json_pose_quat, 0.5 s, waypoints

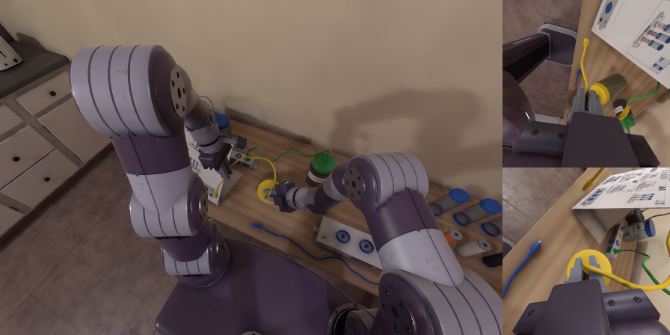R 362 129 151, 16 73 -67, 56 49 67, 13. L 306 260 283, 2 -23 -97, 100 7 0, 9. Base. Camera 8 33 827, 53 25 -81, 42 -91 0
{"right": {"position": [0.362, 0.129, 0.151], "rotation": [0.047, -0.300, -0.863, -0.404], "gripper": 0.013}, "left": {"position": [0.306, 0.260, 0.283], "rotation": [0.088, 0.677, 0.726, -0.079], "gripper": 0.009}, "base": [0.000, 0.000, 0.000]}

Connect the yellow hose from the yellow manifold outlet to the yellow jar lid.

{"right": {"position": [0.373, 0.136, 0.161], "rotation": [0.066, -0.341, -0.852, -0.392], "gripper": 0.000}, "left": {"gripper": 0.007}}
